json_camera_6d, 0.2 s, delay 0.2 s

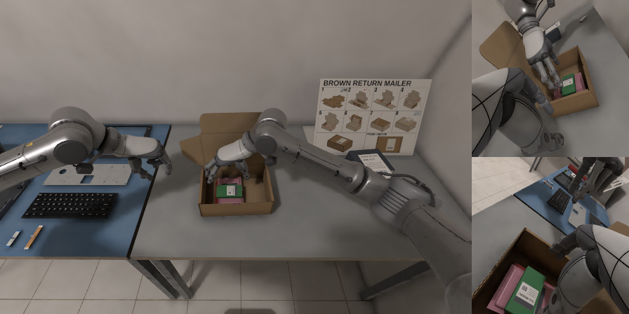R -23 68 690, -3 68 73, -100 -2 -3, 102, tips 9 -7 134, 26 112 135, 7 110 136, -11 43 71. L -222 49 617, 8 66 75, -93 33 -19, 19, tips 14 -26 134, 17 -76 136, 7 -47 80, -11 -44 71. Base. Head 0 47. Camera 659, 0 -68 -73
{"right": {"position": [-0.023, 0.068, 0.690], "rotation": [0.009, 0.734, -0.679, -0.999, -0.016, -0.030], "gripper": 0.102, "thumb": [0.009, -0.007, 0.134], "index": [0.026, 0.112, 0.135], "middle": [0.007, 0.110, 0.136], "ring": [-0.011, 0.043, 0.071]}, "left": {"position": [-0.222, 0.049, 0.617], "rotation": [0.368, 0.677, -0.637, -0.926, 0.327, -0.188], "gripper": 0.019, "thumb": [0.014, -0.026, 0.134], "index": [0.017, -0.076, 0.136], "middle": [0.007, -0.047, 0.080], "ring": [-0.011, -0.044, 0.071]}, "base": [0.000, 0.000, 0.000], "head": [-0.001, 0.819]}

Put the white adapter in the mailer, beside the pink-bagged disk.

{"right": {"position": [0.000, 0.071, 0.688], "rotation": [-0.095, 0.728, -0.679, -0.995, -0.091, 0.042], "gripper": 0.094, "thumb": [0.010, -0.002, 0.134], "index": [0.026, 0.105, 0.135], "middle": [0.007, 0.106, 0.135], "ring": [-0.011, 0.044, 0.071]}, "left": {"position": [-0.222, 0.049, 0.617], "rotation": [0.368, 0.677, -0.637, -0.926, 0.327, -0.188], "gripper": 0.020, "thumb": [0.014, -0.026, 0.134], "index": [0.016, -0.076, 0.135], "middle": [0.007, -0.047, 0.080], "ring": [-0.011, -0.044, 0.071]}, "base": [0.000, 0.000, 0.000], "head": [-0.001, 0.819]}
